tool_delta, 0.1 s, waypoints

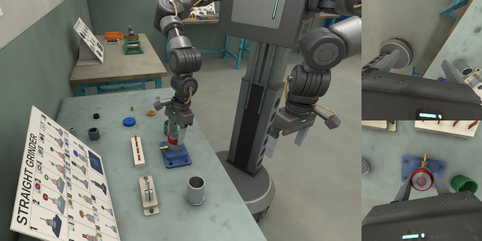R -12 522 672, -14 99 -10, -60 0 80, 55. L 311 425 507, 0 100 1, -89 0 -45, 110. Base. Camera 607, 1 55 83, 100 -2 0

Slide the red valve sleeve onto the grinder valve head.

R499500503500500499496 L499500500 B500500500
